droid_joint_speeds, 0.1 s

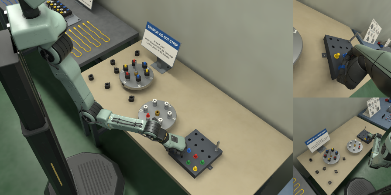R joints 46 11 93 15 -68 -23, 516 -362 903, 2 -1 -100, 91 -41 2, 1, tips 22 40 128, 25 68 130, 8 51 86, -13 49 76. Torso joints 768. Base. Camera 41 -1093 2328, 25 60 -75, 92 -39 0

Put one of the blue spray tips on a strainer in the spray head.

[-0.06, -0.02, 0.43, -0.07, -0.38, 0.17, 1.00, 0.000, 0.000, 0.000, 0.000, 0.000, 0.000, 0.000, -0.003, -0.012, 0.000, 0.000, 0.000, 0.000, 0.000, 0.000, 0.00]
